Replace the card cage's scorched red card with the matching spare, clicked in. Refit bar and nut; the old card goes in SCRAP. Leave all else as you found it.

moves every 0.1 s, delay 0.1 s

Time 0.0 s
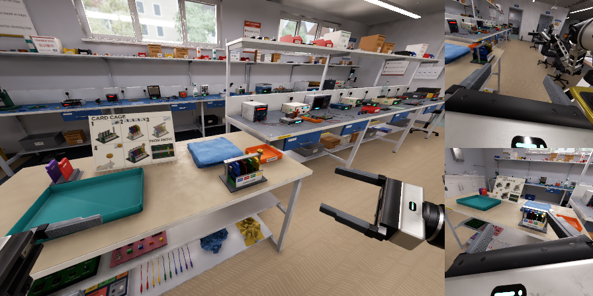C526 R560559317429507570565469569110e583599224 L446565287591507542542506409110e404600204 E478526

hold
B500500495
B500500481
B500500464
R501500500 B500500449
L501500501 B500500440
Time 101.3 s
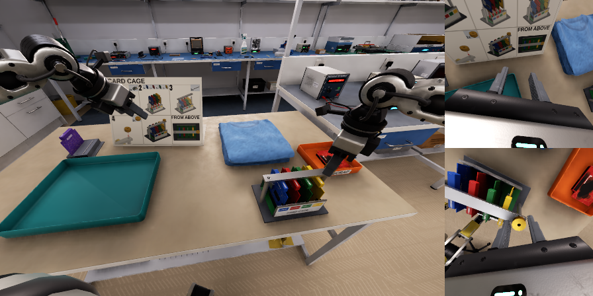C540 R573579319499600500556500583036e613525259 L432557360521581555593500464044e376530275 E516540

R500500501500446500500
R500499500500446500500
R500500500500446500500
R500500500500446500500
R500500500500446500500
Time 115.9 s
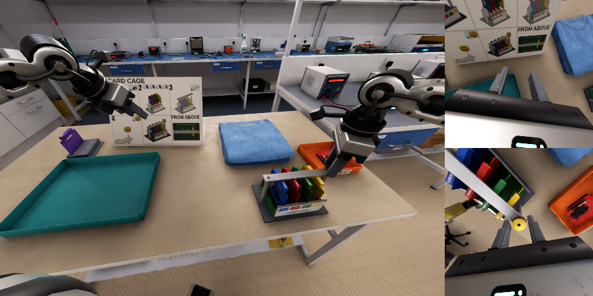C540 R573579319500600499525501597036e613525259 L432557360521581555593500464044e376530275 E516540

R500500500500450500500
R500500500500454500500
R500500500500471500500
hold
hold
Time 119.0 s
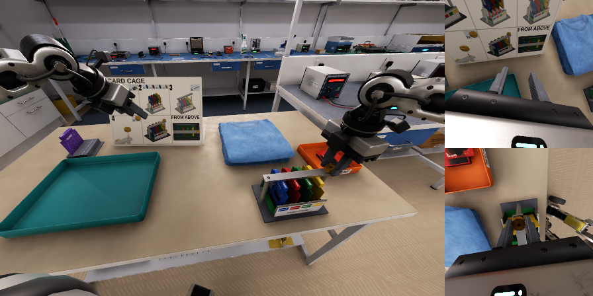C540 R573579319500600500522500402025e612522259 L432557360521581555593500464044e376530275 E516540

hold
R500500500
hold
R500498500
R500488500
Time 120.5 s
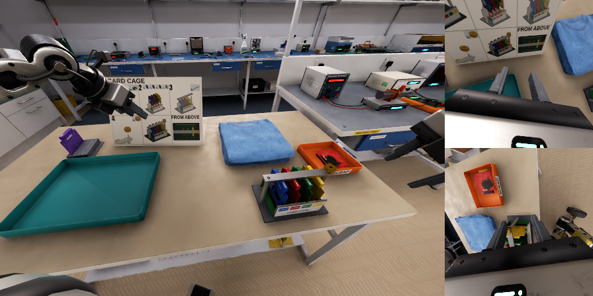C540 R594560300507593536521534408050e626524219 L432557360521581555593500464044e376530275 E516540

R520494483509500498500
R510497492
R503499498501500500500
hold
hold
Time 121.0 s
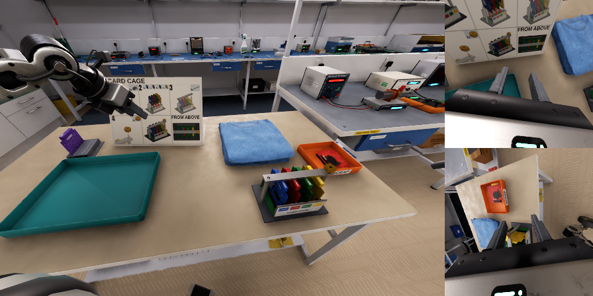C540 R603557292510587549523546414050e625531202 L432557360521581555593500464044e376530275 E516540

hold
hold
hold
hold
hold
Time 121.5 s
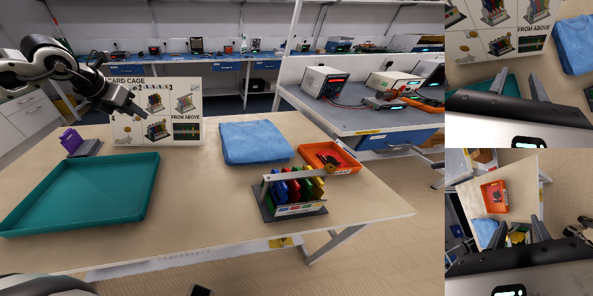C540 R603557292510587549523546414050e625531202 L432557360521581555593500464044e376530275 E516540

hold
hold
hold
hold
hold
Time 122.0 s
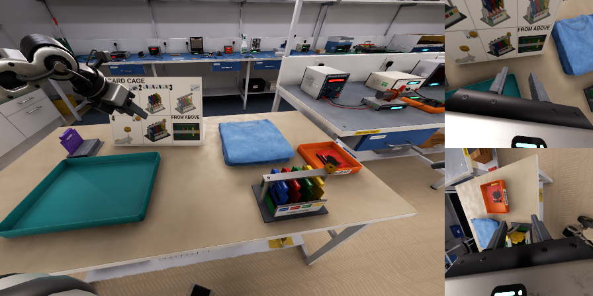C540 R603557292510587549523546414050e625530202 L432557360521581555593500464044e376530275 E516540

done
